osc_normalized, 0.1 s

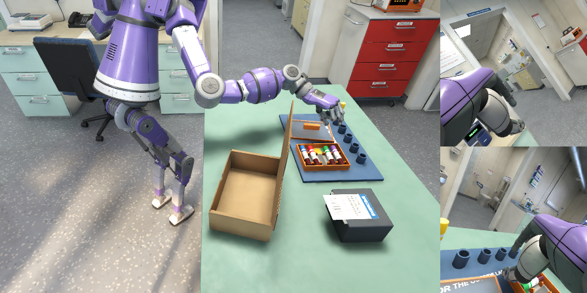R 230 -757 95, 12 -45 -89, -5 -89 45, 19, tips 15 23 125, 15 70 125, 7 44 74, -10 40 66. L 487 348 244, 57 8 -82, -81 -12 -57, 16, tips 15 -25 124, 15 -68 126, 6 -43 75, -10 -40 66. Base. Camera -594 -955 626, 57 50 -65, 66 -75 0

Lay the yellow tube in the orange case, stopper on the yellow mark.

[0.099, 0.045, -0.002, 0.019, -0.230, -0.143, 0.61, 0.000, 0.000, 0.000, 0.000, 0.000, 0.000, 0.000, 0.000, 0.000, 0.000, 0.000, 0.000, 0.000, 0.000, 0.000, 0.000, 0.000, 0.000, 0.68, 0.000, 0.000, 0.000, 0.000, 0.000, 0.000, 0.000, 0.000, 0.000, 0.000, 0.000, 0.000, 0.000, 0.000, 0.000]
